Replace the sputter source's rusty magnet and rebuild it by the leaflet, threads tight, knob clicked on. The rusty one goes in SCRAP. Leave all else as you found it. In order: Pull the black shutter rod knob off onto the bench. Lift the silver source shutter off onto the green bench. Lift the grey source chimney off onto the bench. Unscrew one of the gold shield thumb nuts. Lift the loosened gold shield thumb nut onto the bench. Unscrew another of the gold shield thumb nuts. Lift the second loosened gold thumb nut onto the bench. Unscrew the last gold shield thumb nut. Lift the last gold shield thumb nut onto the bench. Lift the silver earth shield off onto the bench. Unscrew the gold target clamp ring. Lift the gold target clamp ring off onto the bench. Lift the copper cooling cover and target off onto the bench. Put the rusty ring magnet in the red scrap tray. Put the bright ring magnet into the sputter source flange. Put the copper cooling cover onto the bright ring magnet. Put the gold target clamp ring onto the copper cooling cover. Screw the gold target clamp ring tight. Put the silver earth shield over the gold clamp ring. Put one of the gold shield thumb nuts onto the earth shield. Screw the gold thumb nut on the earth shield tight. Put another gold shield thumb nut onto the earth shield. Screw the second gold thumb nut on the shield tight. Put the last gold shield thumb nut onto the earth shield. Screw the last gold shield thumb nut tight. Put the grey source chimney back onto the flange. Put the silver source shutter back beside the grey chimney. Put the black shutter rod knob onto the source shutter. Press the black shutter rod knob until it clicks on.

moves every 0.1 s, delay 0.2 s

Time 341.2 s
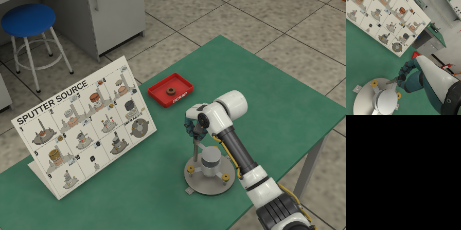C547 R519749464500600500431500573013t515531624i524559625m506561625r490543556l478542551e566724377

R500503498
R500503499
R500498499t500514496i499495498m500493498
hold
hold
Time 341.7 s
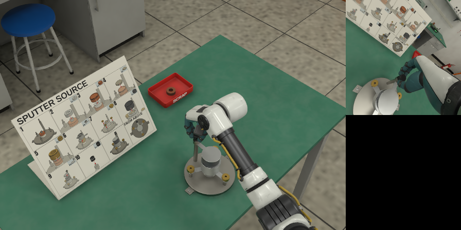C547 R519750464500600500431500573013t515531624i524558625m506560625r490543556l478542551e566725377

Rt501514496
hold
hold
Rt501511497i499497499m499494497
hold
R499499499m500494498
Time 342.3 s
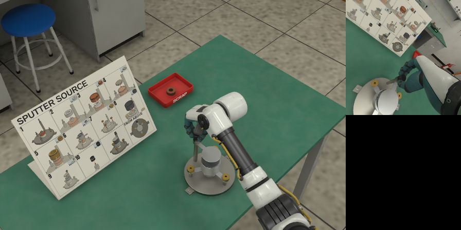C547 R519750464500600500431500573013t515531624i524558625m507561626r490543556l478542551e566725377

hold
R499499498
R500499497t500513496i500495498m500493497
R501499497t500514496m499492497
R502499498t501515496
